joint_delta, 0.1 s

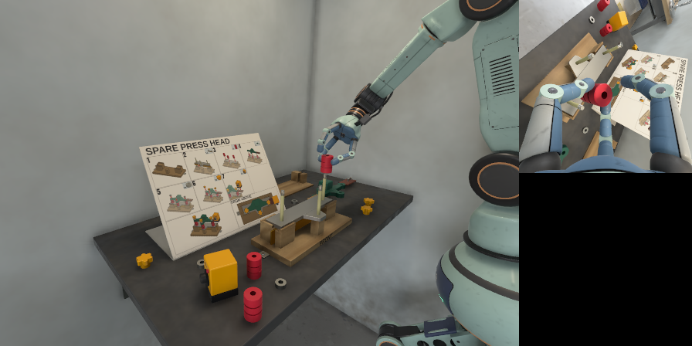R joints 32 -1 125 61 70 -69, 370 -7 226, 34 68 -64, 92 -12 37, 41, tips 0 -27 146, 30 17 147, -20 12 146. Torso joints 188. Base. Camera 210 729 391, 44 -85 -29, -89 -46 1

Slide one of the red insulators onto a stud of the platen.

R504506495498503498485t500503499i500500500m503497499 B500500500
